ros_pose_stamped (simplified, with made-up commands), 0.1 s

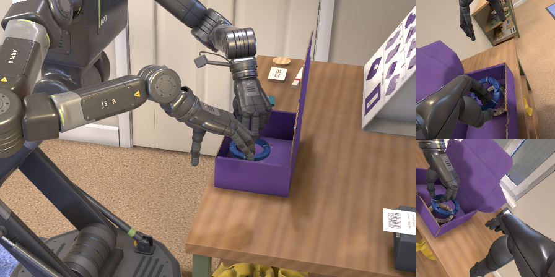R 427 -270 913, 12 6 -99, 90 42 14, 95, tips 15 -8 124, 21 102 126, 4 102 126, -13 102 121, -28 100 105. L 438 -58 839, -1 1 -100, -53 85 1, 15, tips 15 -30 124, 24 -59 126, 7 -59 125, -10 -42 57, -22 -41 51. Base. Camera 678 -1459 1662, -20 84 -50, 97 24 2
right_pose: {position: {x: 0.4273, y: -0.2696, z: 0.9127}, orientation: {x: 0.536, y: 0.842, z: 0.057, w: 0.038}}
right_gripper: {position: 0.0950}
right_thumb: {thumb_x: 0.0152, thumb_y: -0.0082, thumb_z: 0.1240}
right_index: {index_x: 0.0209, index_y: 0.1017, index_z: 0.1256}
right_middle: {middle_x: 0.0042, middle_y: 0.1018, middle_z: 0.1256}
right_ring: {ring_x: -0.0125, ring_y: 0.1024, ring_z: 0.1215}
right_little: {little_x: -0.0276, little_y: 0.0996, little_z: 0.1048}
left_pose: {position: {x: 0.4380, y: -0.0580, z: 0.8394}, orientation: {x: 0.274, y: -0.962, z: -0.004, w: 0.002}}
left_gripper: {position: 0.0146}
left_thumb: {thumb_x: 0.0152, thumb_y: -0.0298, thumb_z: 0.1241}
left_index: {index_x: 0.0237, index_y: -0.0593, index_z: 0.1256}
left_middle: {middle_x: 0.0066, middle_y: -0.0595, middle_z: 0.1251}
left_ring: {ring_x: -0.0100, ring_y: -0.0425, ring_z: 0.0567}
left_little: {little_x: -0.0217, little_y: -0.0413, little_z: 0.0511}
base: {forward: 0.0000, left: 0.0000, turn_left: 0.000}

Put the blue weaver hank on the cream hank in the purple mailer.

right_pose: {position: {x: 0.4273, y: -0.2693, z: 0.9129}, orientation: {x: 0.536, y: 0.842, z: 0.057, w: 0.037}}
right_gripper: {position: 0.0947}
right_thumb: {thumb_x: 0.0152, thumb_y: -0.0077, thumb_z: 0.1243}
right_index: {index_x: 0.0208, index_y: 0.1019, index_z: 0.1257}
right_middle: {middle_x: 0.0039, middle_y: 0.1016, middle_z: 0.1253}
right_ring: {ring_x: -0.0125, ring_y: 0.1018, ring_z: 0.1214}
right_little: {little_x: -0.0280, little_y: 0.1008, little_z: 0.1046}
left_pose: {position: {x: 0.4380, y: -0.0594, z: 0.8021}, orientation: {x: 0.275, y: -0.961, z: -0.001, w: 0.000}}
left_gripper: {position: 0.0000}
left_thumb: {thumb_x: 0.0161, thumb_y: -0.0374, thumb_z: 0.1224}
left_index: {index_x: 0.0231, index_y: -0.0556, index_z: 0.1245}
left_middle: {middle_x: 0.0063, middle_y: -0.0565, middle_z: 0.1238}
left_ring: {ring_x: -0.0102, ring_y: -0.0418, ring_z: 0.0571}
left_little: {little_x: -0.0211, little_y: -0.0408, little_z: 0.0514}
